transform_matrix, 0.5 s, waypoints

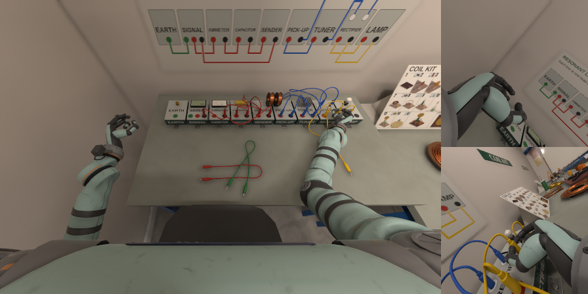R 604 -549 72, 100 0 -10, 0 -100 1, 0, tips 16 30 89, 16 47 90, 5 38 52. L 433 292 199, 76 -65 0, -65 -76 0, 11, tips 15 -23 90, 14 -57 91, 5 -37 62. Base. Head 0 55. Camera 104 1 577, 50 0 -86, 0 -100 0
right matrix: 0.100 0.000 0.995 0.604 0.008 -1.000 0.000 -0.549 0.995 0.008 -0.100 0.072; gripper: 0.000; thumb: 0.016 0.030 0.089; index: 0.016 0.047 0.090; middle: 0.005 0.038 0.052
left matrix: -0.004 -0.649 0.761 0.433 -0.003 -0.761 -0.649 0.292 1.000 -0.005 0.001 0.199; gripper: 0.011; thumb: 0.015 -0.023 0.090; index: 0.014 -0.057 0.091; middle: 0.005 -0.037 0.062
base: 0.000 0.000 0.000
head: 0.001 0.962

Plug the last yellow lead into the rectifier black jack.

right matrix: 0.261 0.001 0.965 0.600 0.003 -1.000 0.000 -0.549 0.965 0.003 -0.261 0.060; thumb: 0.018 0.050 0.076; index: 0.020 0.029 0.077
left matrix: -0.003 -0.649 0.761 0.434 -0.002 -0.761 -0.649 0.291 1.000 -0.004 0.001 0.199; gripper: 0.012; thumb: 0.014 -0.023 0.090
head: 0.000 0.960
